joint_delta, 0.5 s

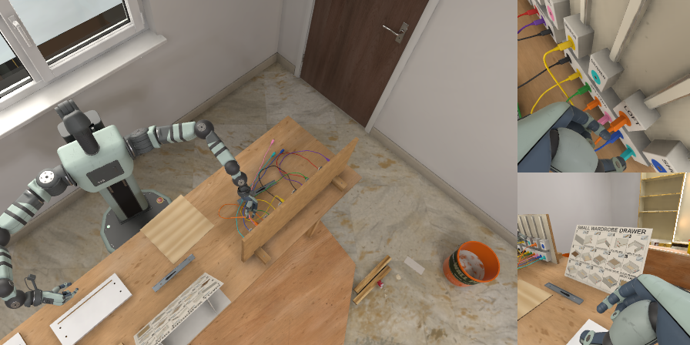R joints 88 69 98 70 64 -52 -80, 496 -325 236, -31 72 -62, 91 41 1, 15, tips 12 20 105, 12 59 105, 5 37 62, -8 34 55. L joints 125 64 40 75 43 -11 40, 592 488 189, 65 -54 -54, -5 -74 68, 14, tips 12 -22 104, 13 -59 105, 6 -37 57, -8 -34 52. Torso joints 746. Base. Camera 1157 87 1892, -38 29 -88, 53 84 5

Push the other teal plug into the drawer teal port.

R500499499499500500500499t500500500i500500500m500499501r500500500 L578607477603410437218501t501501500i500500500m500500504r500500503
